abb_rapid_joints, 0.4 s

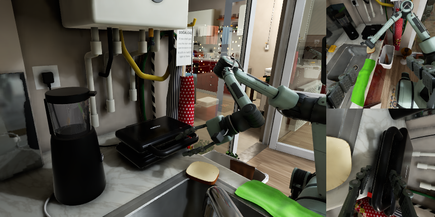R joints -49 135 48 111 -117 99 45, 591 -392 73, 37 -74 -56, 0 -60 80, 48. L joints 122 39 -44 108 -58 89 28, 321 15 406, 31 -72 -62, -92 -38 -1, 116. Torso joints 295. Camera 1073 37 418, -63 -71 -31, -75 66 1
T_ROB_R: MoveAbsJ [-49.4,134.8,48.0,110.6,-116.6,98.7,45.0], vmax, fine, tool0;
T_ROB_R: g_MoveTo 47.6;
T_ROB_L: MoveAbsJ [122.3,38.6,-43.6,107.7,-58.4,88.9,27.7], vmax, fine, tool0;
T_ROB_L: g_MoveTo 116.0;
Set_torso [294.6];

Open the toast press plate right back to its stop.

T_ROB_R: MoveAbsJ [-49.3,134.8,48.0,110.6,-116.6,98.7,44.9], vmax, fine, tool0;
T_ROB_R: g_MoveTo 18.5;
